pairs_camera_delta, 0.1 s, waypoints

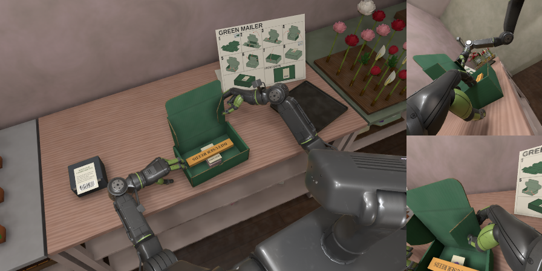R 72 -101 1094, -70 64 30, -41 -71 56, 20, tips 14 32 123, 24 66 125, 6 66 124, -10 41 62, -22 40 56. L -99 143 1054, 58 16 80, -61 74 30, 65, tips 15 -7 125, 24 -86 126, 6 -88 125, -10 -40 66, -22 -39 59. Base. Camera 1806, -6 -60 -80

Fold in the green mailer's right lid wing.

R: position x=-1 y=+0 z=+1 rotation rx=-0.1 ry=-0.2 rz=-0.5 grip=-2 thumb thumb_x=+1 thumb_y=+2 thumb_z=-1 index index_x=+0 index_y=-1 index_z=+0 middle middle_x=+0 middle_y=-1 middle_z=+0 ring ring_x=+0 ring_y=+0 ring_z=+0 little little_x=+0 little_y=+0 little_z=+1 | L: position x=+1 y=+8 z=+10 rotation rx=-2.2 ry=-1.2 rz=+0.7 grip=-15 thumb thumb_x=+0 thumb_y=+0 thumb_z=+0 index index_x=+0 index_y=+0 index_z=+0 middle middle_x=-1 middle_y=+21 middle_z=-3 ring ring_x=+0 ring_y=+1 ring_z=-1 little little_x=+0 little_y=+0 little_z=+0 | base forward=+1 left=-1 turn_left=+0.0
